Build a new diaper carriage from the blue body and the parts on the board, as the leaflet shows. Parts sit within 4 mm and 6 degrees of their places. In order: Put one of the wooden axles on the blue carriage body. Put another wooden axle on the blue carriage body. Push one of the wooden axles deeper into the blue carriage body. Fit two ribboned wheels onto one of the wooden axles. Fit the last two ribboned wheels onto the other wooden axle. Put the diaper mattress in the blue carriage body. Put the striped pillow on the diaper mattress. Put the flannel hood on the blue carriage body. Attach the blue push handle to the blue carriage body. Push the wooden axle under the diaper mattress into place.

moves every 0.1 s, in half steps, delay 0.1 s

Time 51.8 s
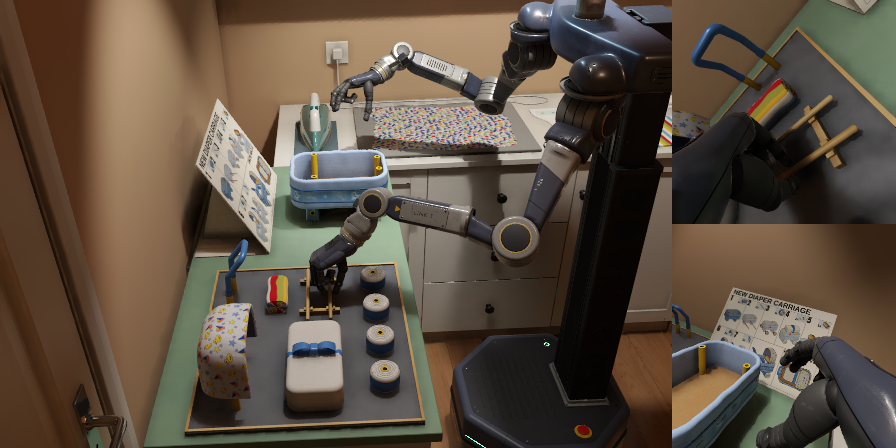C532 R508687704474579444410460485079t515500625i524594626m506594625r490540567l478539560e615689731 L491733557502599483600500508005t515468624i516441626m506456572r490460565l479461559e587688533

Lm500500501
hold
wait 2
L502496496510500502500
L502496494520502502500
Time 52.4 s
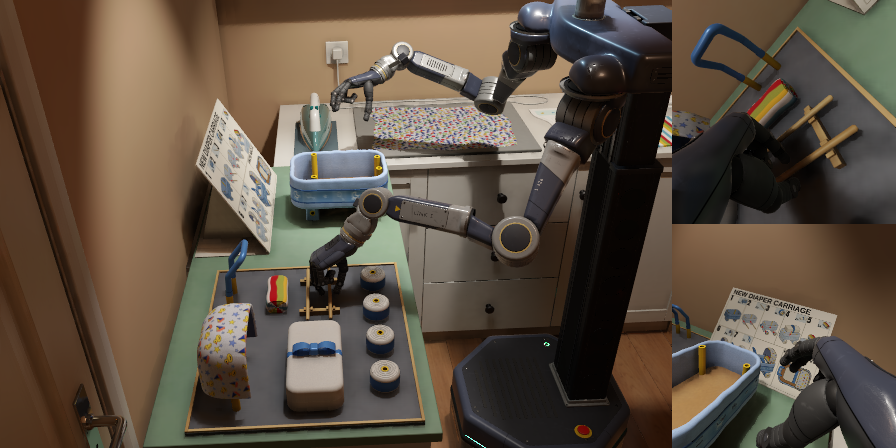C532 R508687704474579444410460485079t515500625i524594626m506594625r490540567l478539560e615689731 L491733557502599483600500508009t515470624i515436625m506456574r490460566l478461559e587688533

L502496492528502501500
L502494490532502501500
L502494490534502503500
L502494490534502503500
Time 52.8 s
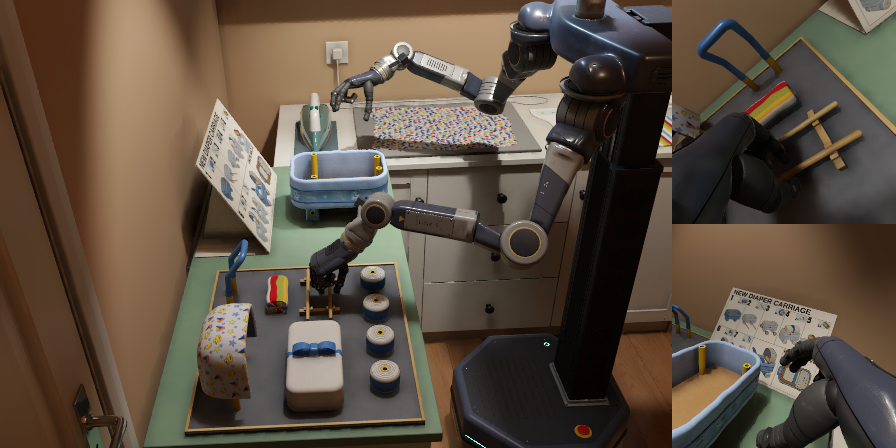C532 R508686704474579444410460485079t515500625i524594626m506594625r490540567l478539560e615689731 L491732557501600502600499506009t515470624i515436625m506456574r490460566l478461559e591690532

L502496490534502501500
L502496492534502501500e508498494
L500496492534502503500e508498494
L500494492532502503500
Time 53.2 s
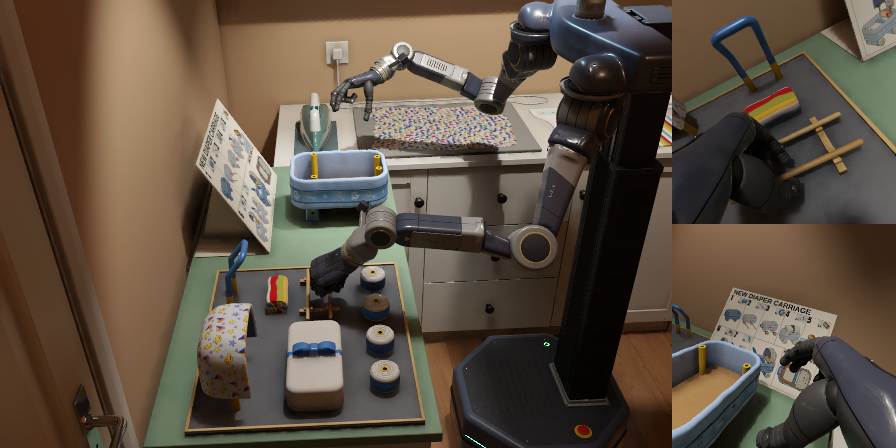C532 R508686704474579444410460485079t515500625i524594626m506594625r490540567l478539560e615689731 L491731556500596528600499504009t515470624i515436625m506456574r490460566l478461559e595691530

L502498492526502503500
L502498494518502502500
hold
L502498500502500500500
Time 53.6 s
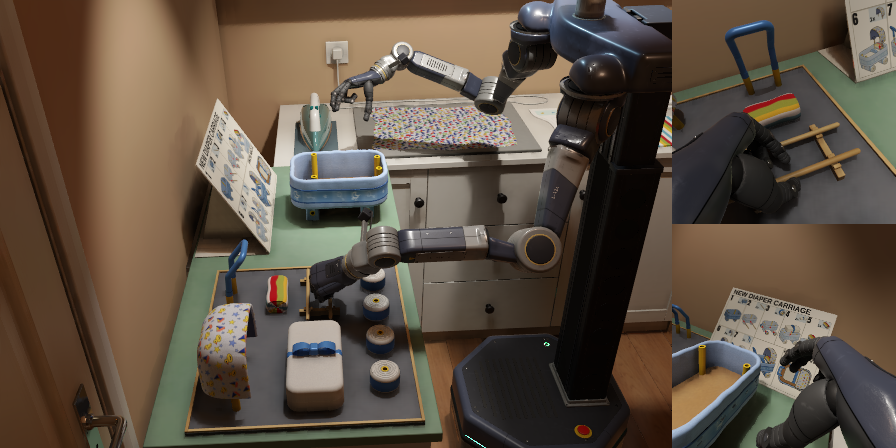C532 R508687704474579444410460485079t515500625i524594626m506594625r490540567l478539560e615689731 L491731555499589545600500503009t515470624i515436625m506456574r490460566l478461559e596691531

hold
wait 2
L504504504
L504510508
L504512508
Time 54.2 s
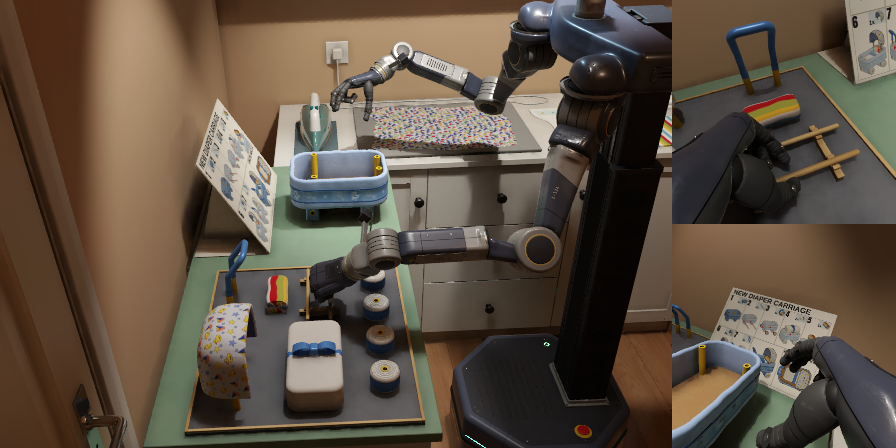C532 R508686704474579444410460485079t515500625i524594626m506594625r490540567l478539560e615688731 L491731556498588547600500503009t515470624i515436625m506456574r490460566l478461559e596692531

L502512506
L502508502
hold
hold
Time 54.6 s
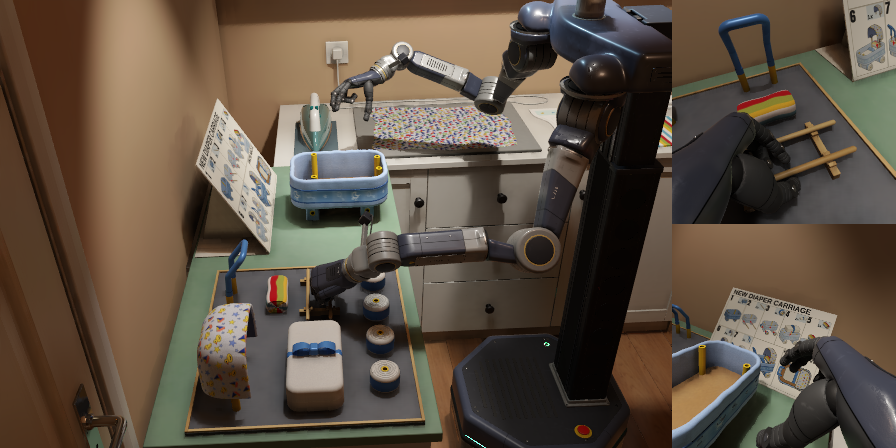C532 R508686704474579444410460485079t515500625i524594626m506594625r490540567l478539560e615688731 L491734557499588547600500503009t515470624i515436625m506456574r490460566l478461559e596693532

hold
L502500498498500498500t499496500i500504500
Li500505500
L502498500500500500500t500495500i501505500
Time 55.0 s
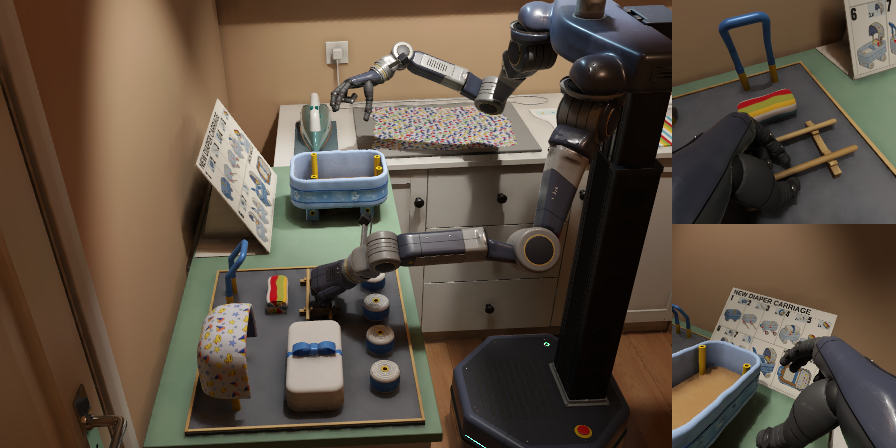C532 R508686704474579444410460485079t515500625i524594626m506594625r490540567l478539560e615688731 L491734557499589546600499503007t515469624i515438626m506456574r490460566l478461559e596692532

Lt500496500i501506500
Lt500496500i500505500
Lt500496500i500505500
Lt500501500i500505500
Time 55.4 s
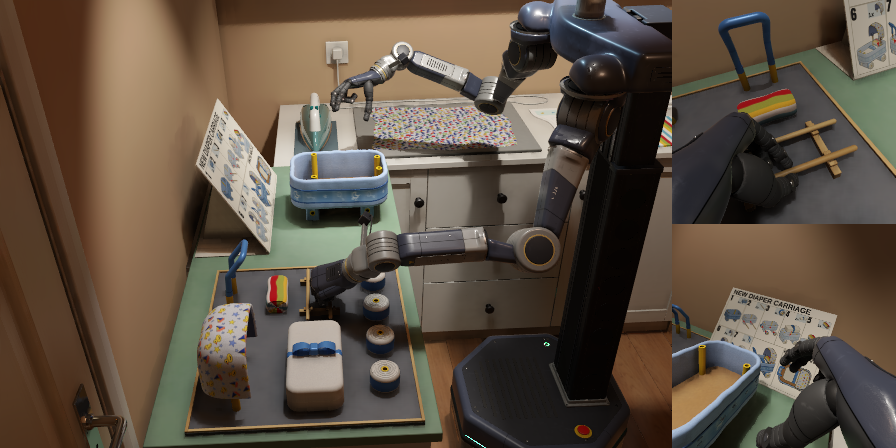C532 R508686704474579444410460485079t515500625i524594626m506594625r490540567l478539560e615688731 L491734557499588547600500503000t515464625i516444626m506456574r490460566l478461559e596692532

Lt500499499i500502499
Lm500500499r500500499l501500499
hold
hold
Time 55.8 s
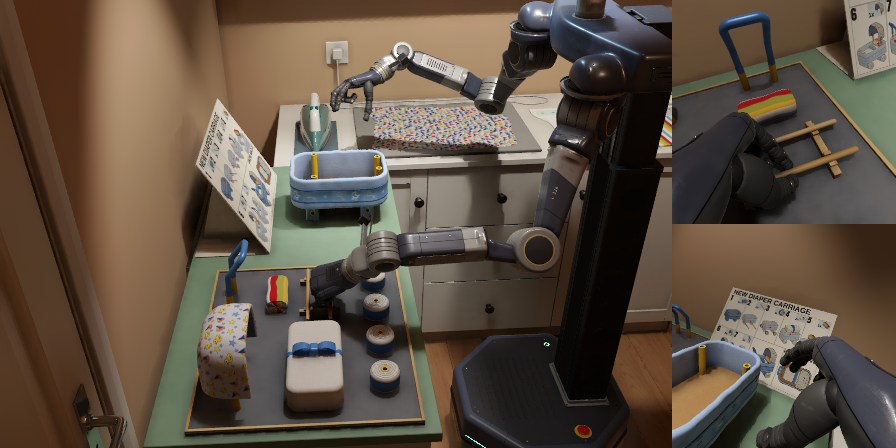C532 R508687704474579444410460485079t515500625i524594626m506594625r490540567l478539560e615688731 L491734557499588547600500503000t515465624i516445626m506456574r490460565l479461559e596692532

Lm500500499
hold
L502496500
L506476504
L512456512r500499499
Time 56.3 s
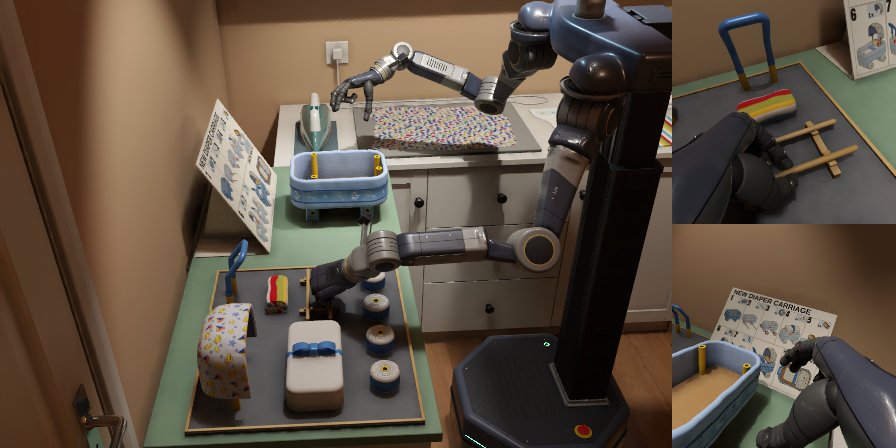C532 R508686704474579444410460485079t515500625i524594626m506594625r490540567l478539560e615688731 L491733557499588547600500503000t515465624i516444626m506456573r490460565l479461559e596692532

L529464541
L550484571
L558494585e542534521
L560498587e537530525
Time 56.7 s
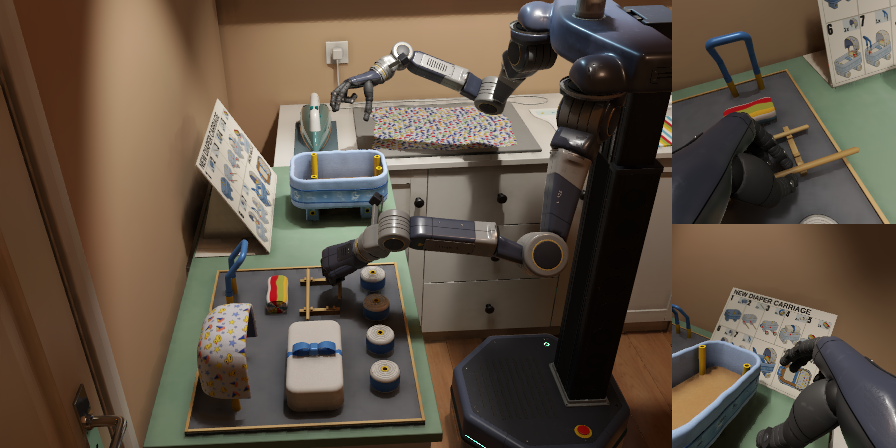C532 R508686704474579444410460485079t515500625i524594626m506594625r490540567l478539560e615689731 L499727568499589546600500503000t515465624i516444626m506456573r490459564l479461558e601696533

L558500587e535530533
L554502587e531530537
L546508585e521524537
L536514581
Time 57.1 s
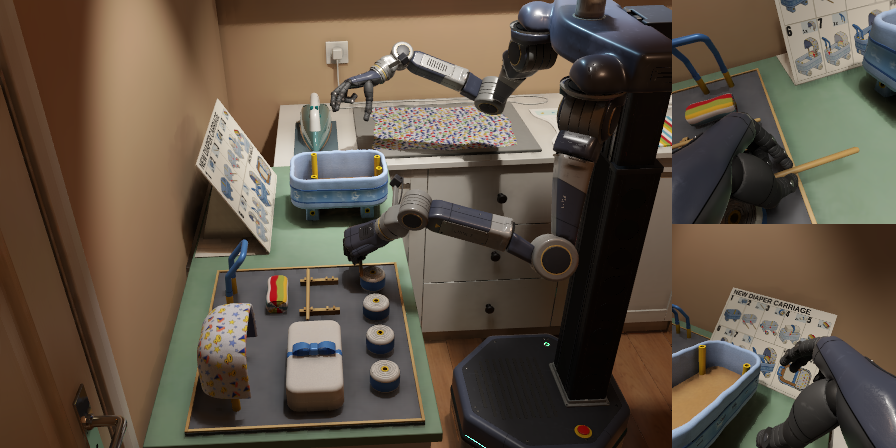C532 R508687704474579444410460485079t515500625i524594626m506594625r490540567l478539560e615689731 L511727588499589546600500503000t515465624i516444626m506456573r490459564l479461558e609703540

L528520579
L522524577
L517520562502502500500
L513516544
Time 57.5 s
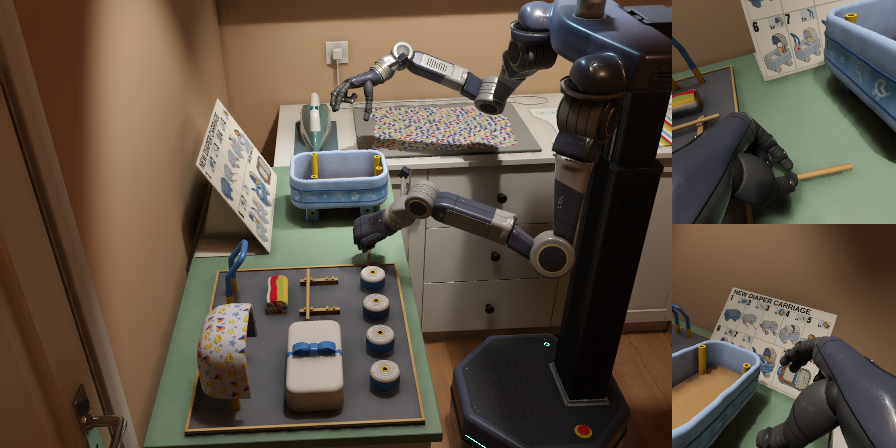C532 R508687704474579444410460485079t515500625i524594626m506594625r490540567l478539560e615688731 L516731603499589547600500503000t515464624i516445625m506456572r490459564l479461558e612707548

L507508522500500500500t500499501i500502501m500500502r500501502l500500501
Lt500497500i500504500
Lt500496501
Lt500495500
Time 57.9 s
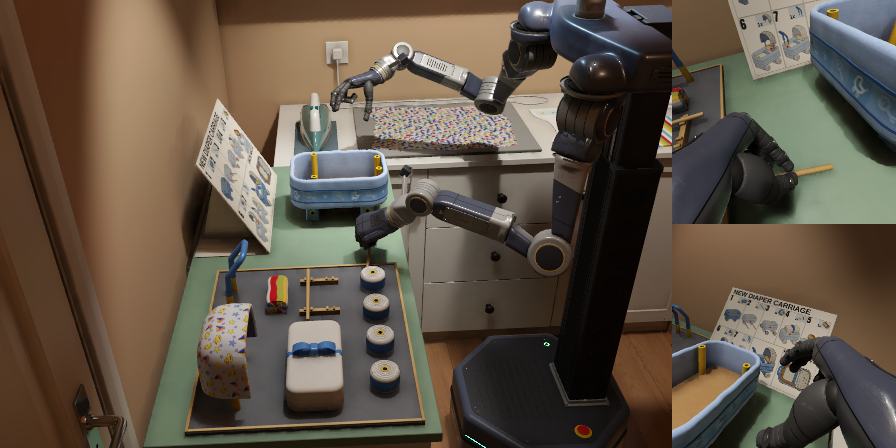C532 R508687704474579444410460485079t515500625i524594626m506594625r490540567l478539560e615688731 L517734610499588547600499502000t515463624i516447626m506456574r491460566l479461559e612707550

L502498496t500503500i499495500
L500490484498502500500t500510500i498485501
L499484472496508500500i498486500
L493488466494514502500t500507500i499492500e481484468
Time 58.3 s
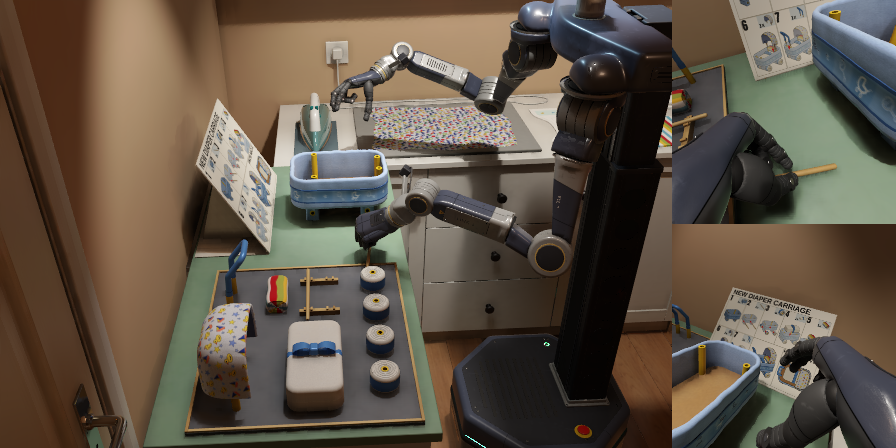C532 R508687704474579444410460485079t515500625i524594626m506594625r490540567l478539560e615688731 L517732607500589546600499501004t515466625i515440626m506456574r491460566l479461559e612707550

L489494466490518502500i500499499
L491498472490518502500
L494498480494512500500
L498498490498506500500
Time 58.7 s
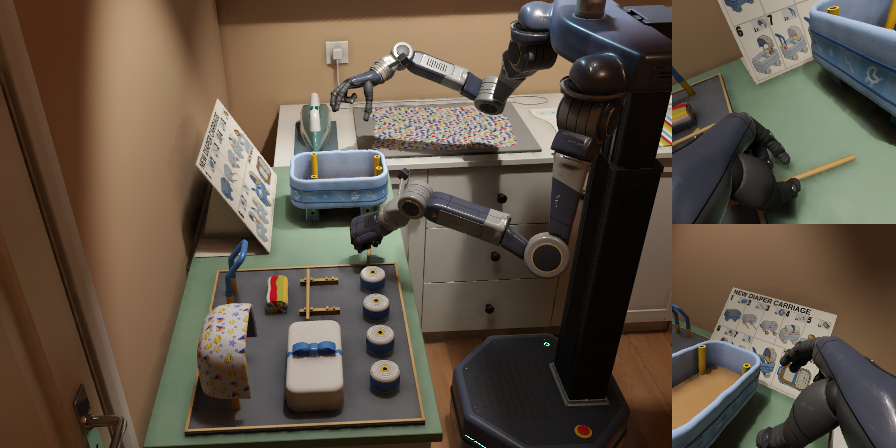C532 R508687704474579444410460485079t515500625i524594626m506594625r490540567l478539560e615688731 L515731601505592540599500488009t515471625i515436625m506456575r491460566l479461559e607704543

hold
hold
L504514502500498500500
L506526504498496500500
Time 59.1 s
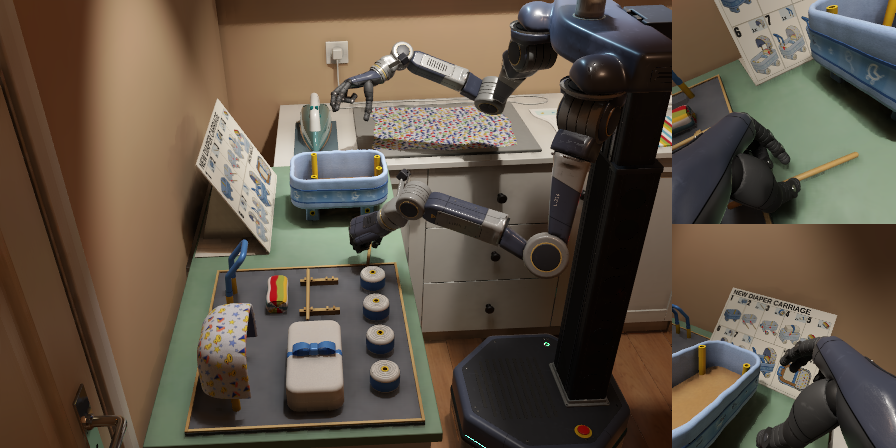C532 R508686704474579444410460485079t515500625i524594626m506594625r490540567l478539560e615688731 L515732600505592539599500487010t515471625i515436625m506456575r491460566l479461559e606703542

L506526506
L504520504500498502500
L504512502
hold
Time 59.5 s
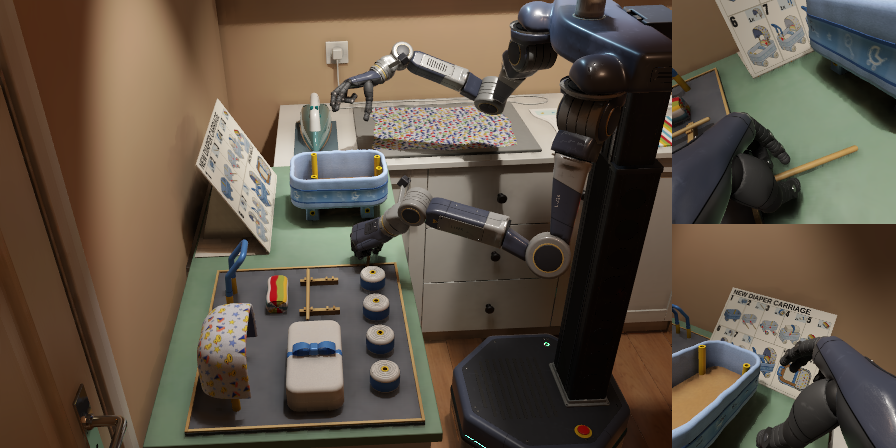C532 R508687704474579444410460485079t515500625i524594626m506594625r490540567l478539560e615688731 L515737601504592538599500489010t515471625i515436625m506456575r491460566l479461559e609705545

L502500498
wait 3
L500498498t500495500i500503500
L500498498502502498500t500494500i500504500
Lt500494500i501504500
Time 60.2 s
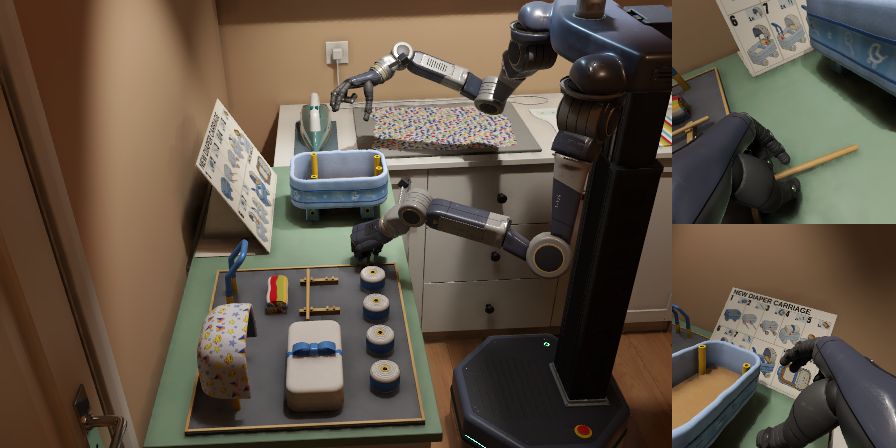C532 R508687704474579444410460485079t515500625i524594626m506594625r490540567l478539560e615688731 L515737601504592538599500489009t515471625i515437625m506456575r491460566l479461559e609705545

L502498500500500500500t500495500i501505500
L502498500t500495500i501504500
Lt500495500i500504500
Lt500498499i500501499
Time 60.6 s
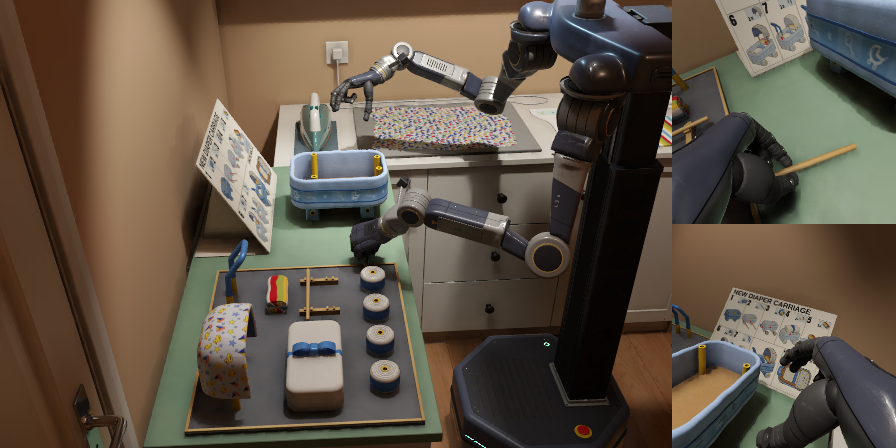C532 R508687704474579444410460485079t515500625i524594626m506594625r490540567l478539560e615688731 L515737601505592539599500489000t515463625i516442626m506456574r491460566l479461559e608705544

Lm500500499r500499499
Lt500499499m500500498l500500499
Li500501500
hold
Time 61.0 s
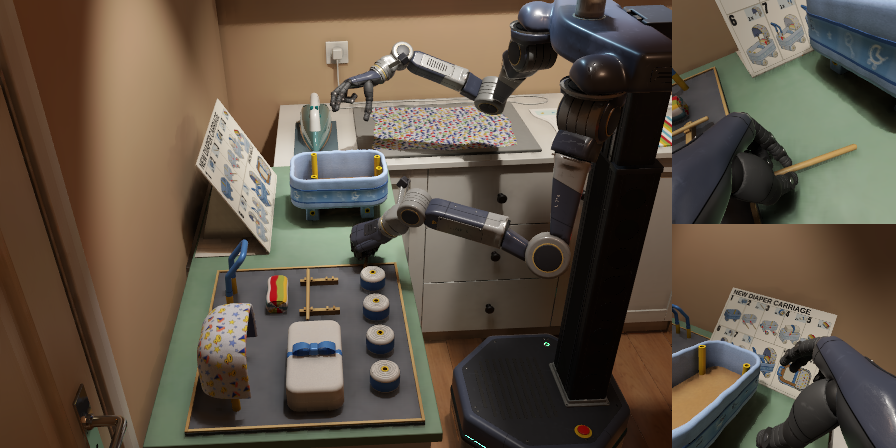C532 R508687704474579444410460485079t515500625i524594626m506594625r490540567l478539560e615688731 L515737601505592539599500489000t515463624i516442625m506456574r491460566l479461559e609705545

Lr499500499
hold
L502496500
L504488502502494500500
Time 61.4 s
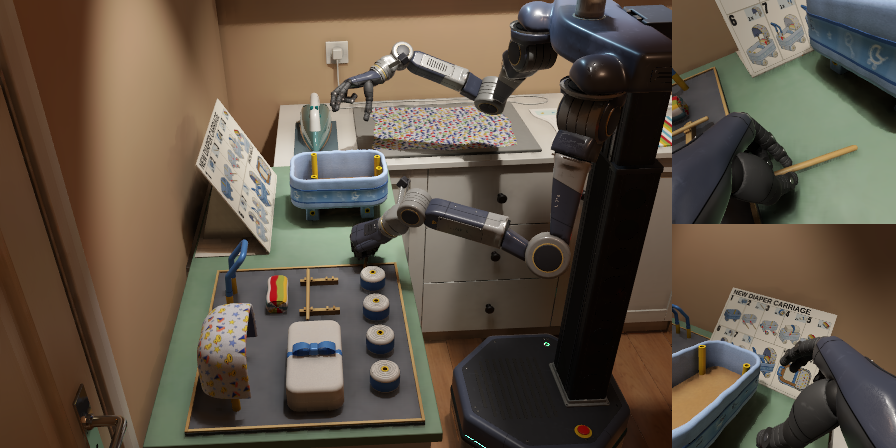C532 R508687704474579444410460485079t515500625i524594626m506594625r490540567l478539560e615688731 L515737601505592539599500489000t515463624i516442625m506456573r490459565l479461559e609705545

L504480508506490500500
L510482520508486500500
L513488530508486500500
L513494530508488500500
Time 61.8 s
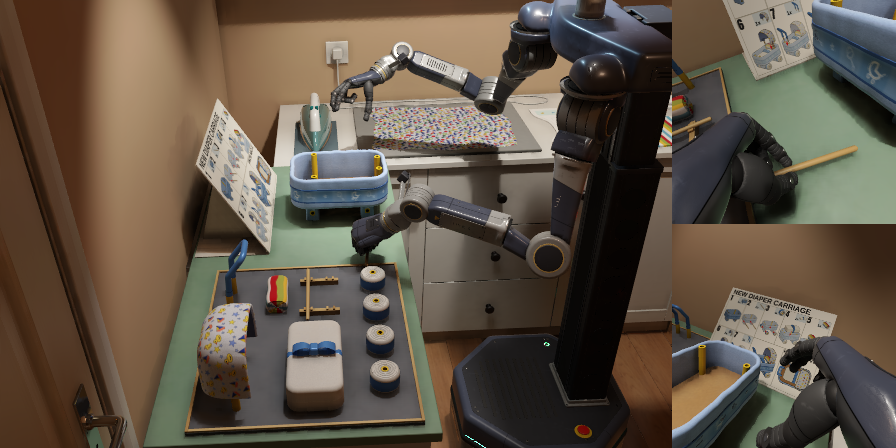C532 R508687704474579444410460485079t515500625i524594626m506594625r490540567l478539560e615688731 L515734603503591542600500494000t515463624i516442625m506456573r490460564l479461558e610706547

L511498524506490500500
L508498512
hold
hold
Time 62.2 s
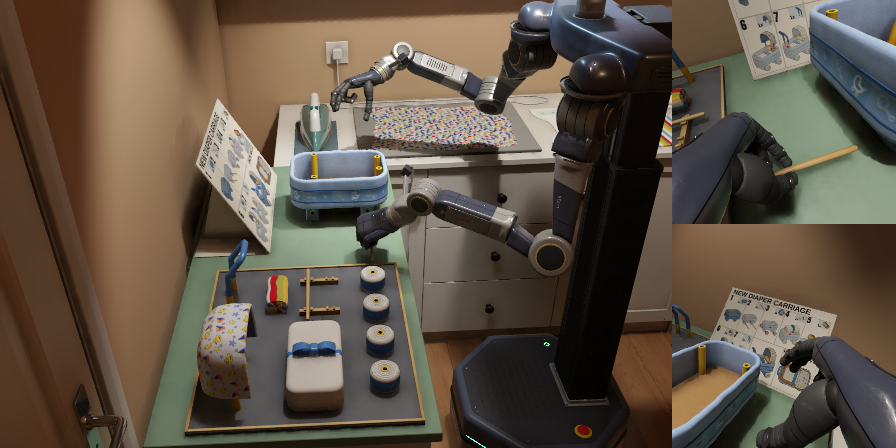C532 R508687704474579444410460485079t515500625i524594626m506594625r490540567l478539560e615688731 L518733610499589546600500503000t515463624i516442625m506456573r490460564l479461558e613708551

hold
hold
L501500522500498500500
L501502546e476496501
L499502554500498502500e470494503
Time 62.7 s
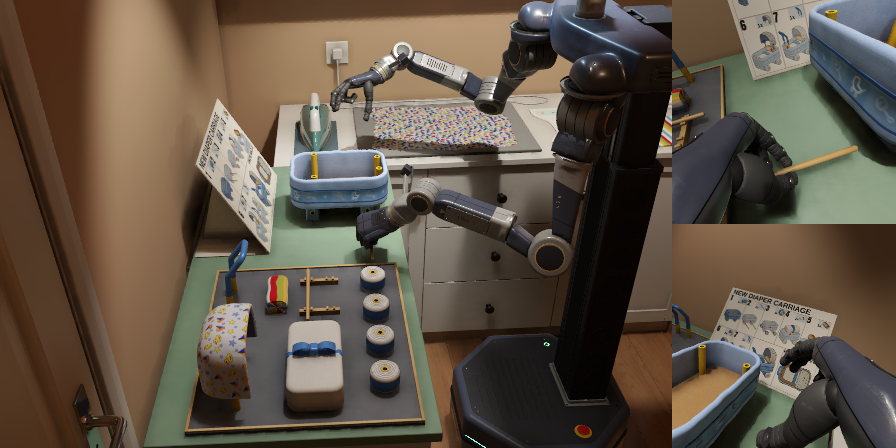C532 R508687704474579444410460485079t515500625i524594626m506594625r490540567l478539560e615688731 L518733610499589546600500503000t515463624i516442625m506456573r490460564l479461558e612708551

L499500548e472494507
L501500534500498500500t500499500e480496506
L503498522
L502498516
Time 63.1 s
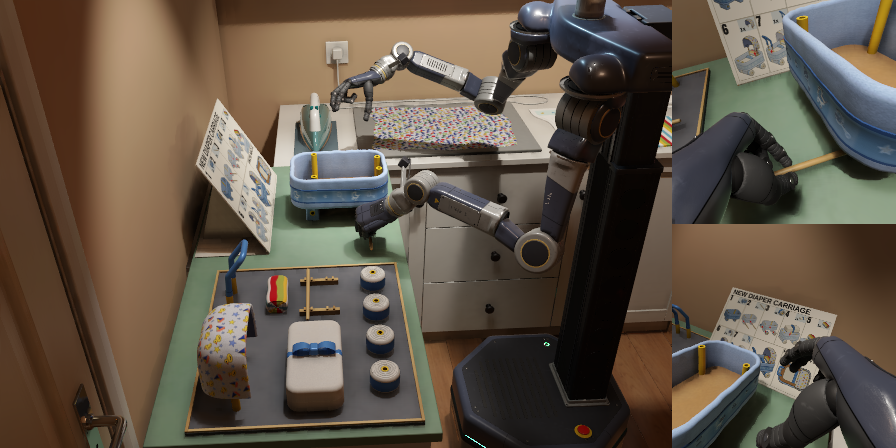C532 R508687704474579444410460485079t515500625i524594626m506594625r490540567l478539560e615689731 L517734621498589546600500504000t515463624i516442625m506456573r490460564l479461558e606707552

L502498514i500502499
Li500501500
Lt500499499
L502500498t500495500i500503501m500500502r500500502l500500501
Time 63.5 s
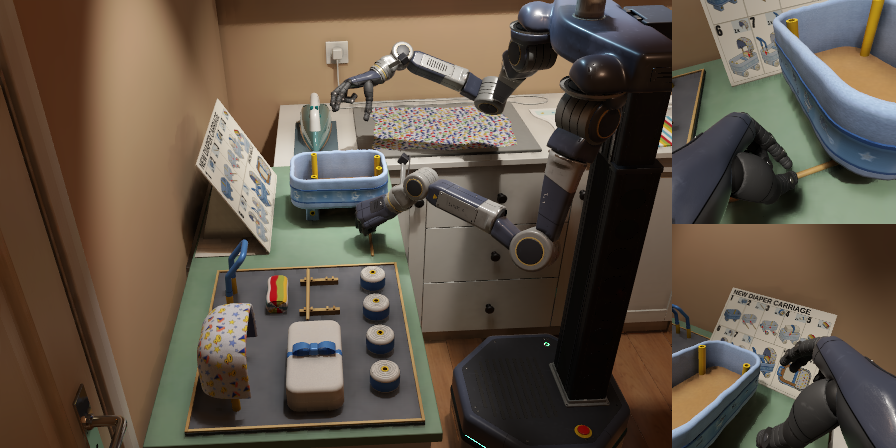C532 R508687704474579444410460485079t515500625i524594626m506594625r490540567l478539560e615689731 L517734625498589546600500504000t515462624i516444625m506456573r490460564l479461558e604706553

hold
Li501505500
Lm499500500r501500500
L502488492498500500500t500498499i501504499m500500499r500500499l501500499
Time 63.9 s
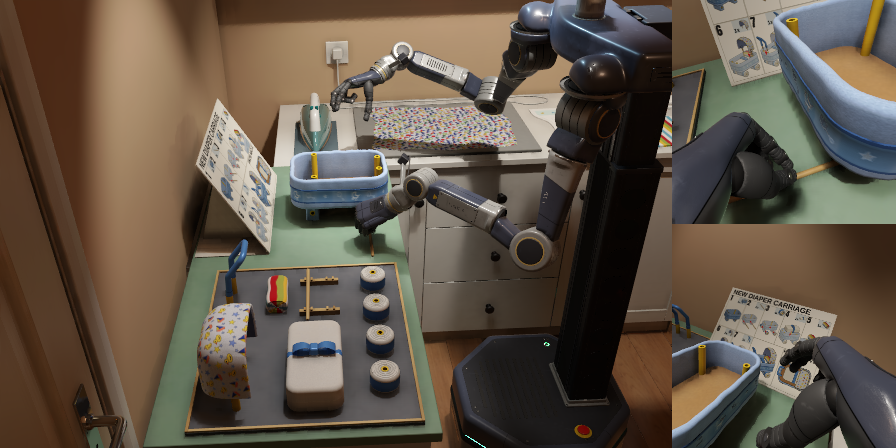C532 R508687704474579444410460485079t515500625i524594626m506594625r490540567l478539560e615689731 L517734625498589546600500505000t515459625i516445626m506456574r490460566l478461559e604706553

L502486490i500504499m500500498
L500492494r500500499
Lt500497499r500500499
hold
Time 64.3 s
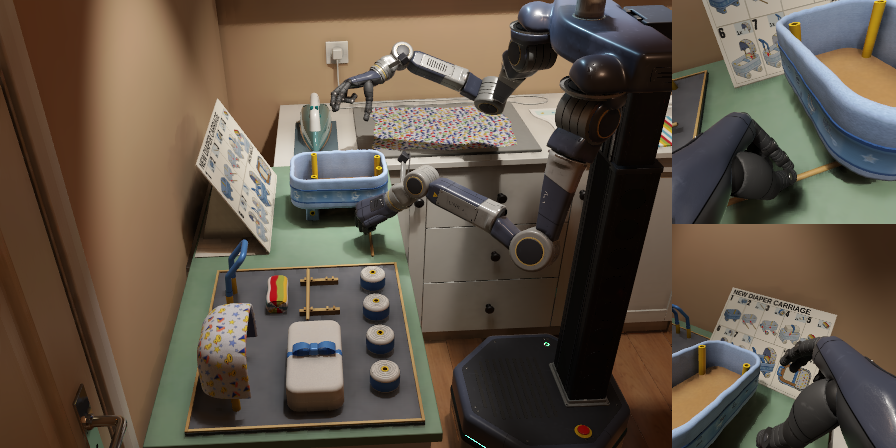C532 R508687704474579444410460485079t515500625i524594626m506594625r490540567l478539560e615689731 L517732624498589545600500505000t515459625i516447626m506456573r490460565l479461559e604706553

L502498498
L502486490496500500500t500501500i500499500
L502468480492500500500t500510501i499489501m500500501r500500501
L500466480482502500500t500519500i499486500m500500502l500500501
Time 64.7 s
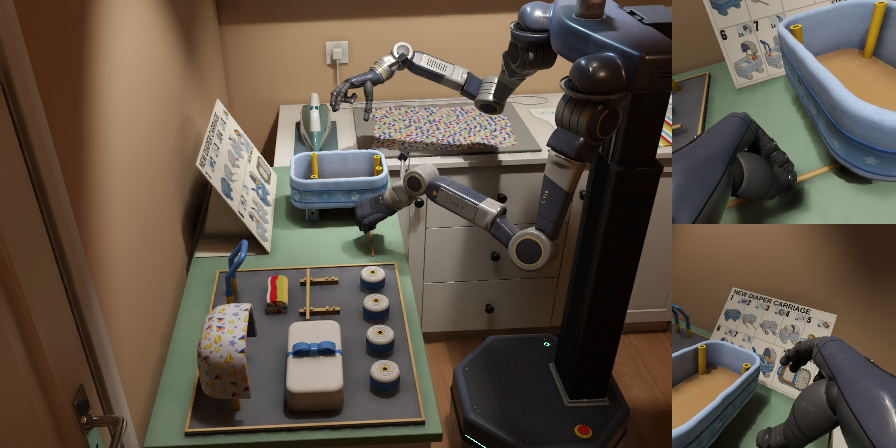C532 R508687704474579444410460485079t515500625i524594626m506594625r490540567l478539560e615689731 L517730623498590543600500505000t515460625i516448626m506456572r490460565l479461558e603706552

L500474488472502499500t500519500i498479500
L500480492468502499500t500513499i499484498r500500501
L500480494466502499500
L500484494472500499500i500496499
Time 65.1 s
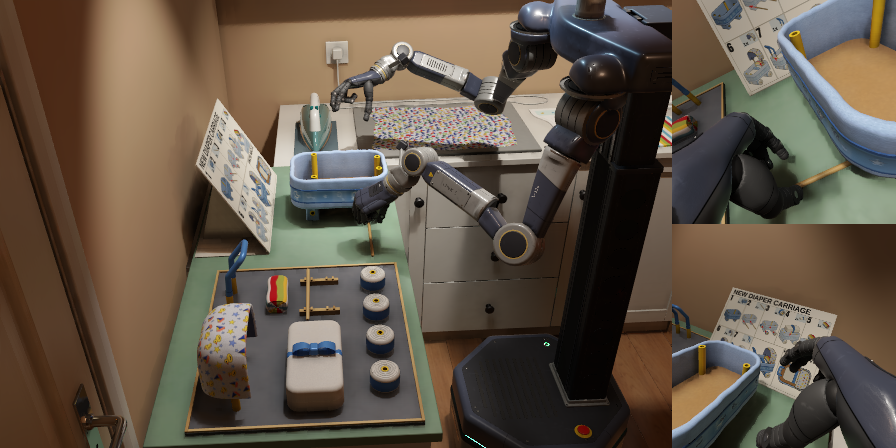C532 R508687704474579444410460485079t515500625i524594626m506594625r490540567l478539560e615689731 L517725619499597524600500503023t515479625i515427626m506456574r490460566l479461559e595702551

L500488496480500500500
L502494496488500498500
hold
L502498498
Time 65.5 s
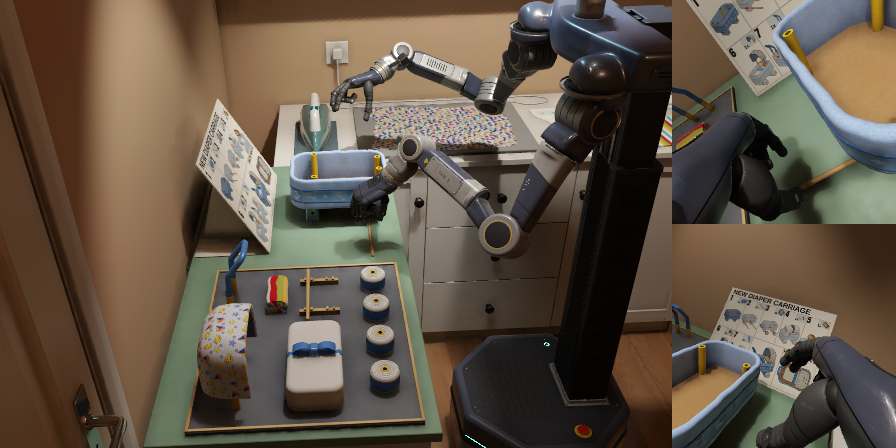C532 R508687704474579444410460485079t515500625i524594626m506594625r490540567l478539560e615689731 L516723618500599510600500503025t515480624i515425625m506456574r490460566l479461559e587698553

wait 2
Lt500502501i500498501
Lt500510502i500489502
Lt500521501i500480501
Lt500526499i500476499
